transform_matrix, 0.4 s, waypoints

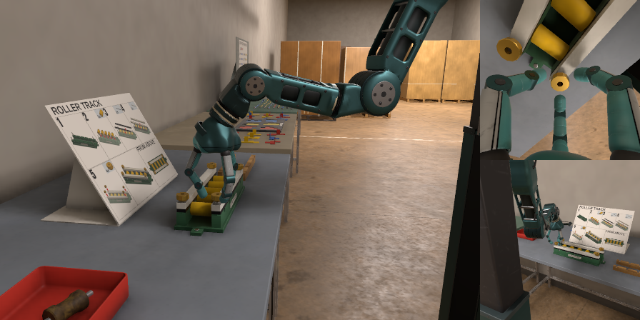R 533 96 86, 0 -1 -100, -100 -1 0, 44, tips 0 -30 152, 27 15 152, -26 15 152. Base. Camera 442 895 349, 5 -97 -23, -100 -5 0
matrix: 0.007 -1.000 0.003 0.533 -1.000 -0.007 -0.008 0.096 0.008 -0.003 -1.000 0.086; gripper: 0.044; thumb: 0.000 -0.030 0.152; index: 0.027 0.015 0.152; middle: -0.026 0.015 0.152
base: 0.000 0.000 0.000

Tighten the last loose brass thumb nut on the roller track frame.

matrix: 0.001 -1.000 0.000 0.532 -1.000 -0.001 -0.001 0.095 0.001 0.000 -1.000 0.081; index: 0.027 0.016 0.152; middle: -0.025 0.015 0.152
